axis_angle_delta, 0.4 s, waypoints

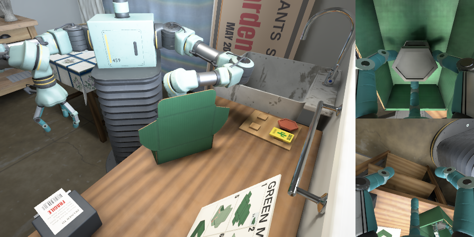R 423 -202 918, 0 0 -100, -64 77 0, 85, tips 0 -51 146, 44 25 147, -44 25 147. L 417 214 820, 0 0 -100, 68 73 0, 71, tips 0 44 146, 38 -22 146, -37 -21 146. Base. Camera 1028 166 1362, -80 6 -60, 8 100 0

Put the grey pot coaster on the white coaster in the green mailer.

right position: 0.0 0.0 0.0; rotation: 0.97 0.23 -0.01 0.1; gripper: 8.6; thumb: 0.0 0.0 0.0; index: 0.1 0.1 0.0; middle: -0.1 0.0 0.0
left position: 0.0 0.0 -2.7; rotation: -0.40 -0.89 -0.20 0.2; gripper: 5.8; thumb: 0.0 0.1 0.0; index: 0.1 -0.1 0.0; middle: -0.1 0.0 0.0
base: 0.0 0.0 0.0
